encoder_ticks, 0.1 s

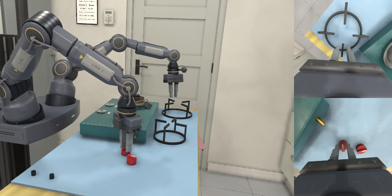R joints 11 46 12 81 -35 58 -34, 552 -243 898, 0 0 -100, 78 -62 0, 25. L joints 5 57 -18 39 3 76 -63, 665 335 972, 9 -10 -99, -74 -67 0, 23. Torso joints 531. Base. Camera 763 -989 1274, -18 95 -24, 98 20 5
2169,2569,2188,2974,1653,2709,1666,25,2103,2694,1848,2495,2077,2917,1337,23,531,0,0,2048

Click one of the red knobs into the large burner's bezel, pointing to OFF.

2168,2569,2188,2973,1653,2709,1666,0,2103,2694,1848,2495,2077,2917,1337,23,531,0,0,2048
